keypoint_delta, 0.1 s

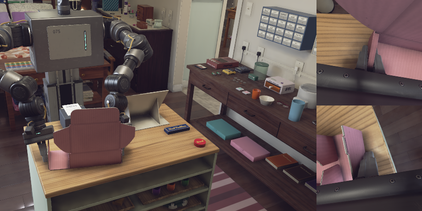R -387 755 1045, 27 92 -29, -93 17 -32, 0. L -101 743 1095, 15 84 -51, -96 1 -27, 9. Base. Camera 771, 3 43 90, 100 -7 0

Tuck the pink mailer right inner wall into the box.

R512492502499501500500501500 L499513499505499500496500497 B500500500
